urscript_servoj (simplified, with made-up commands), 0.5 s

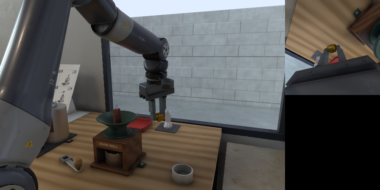R joints 4 33 75 3 65 -68, 570 -24 919, 12 3 -99, -89 45 -9, 28. Torso joints 396. Camera -46 -337 1157, 83 50 -23, 51 -86 -2
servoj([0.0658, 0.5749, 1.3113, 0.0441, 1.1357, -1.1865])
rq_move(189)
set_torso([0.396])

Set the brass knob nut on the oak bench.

servoj([-0.0066, 0.8378, 1.1181, -0.1579, 1.2305, -1.1825])
rq_move(220)
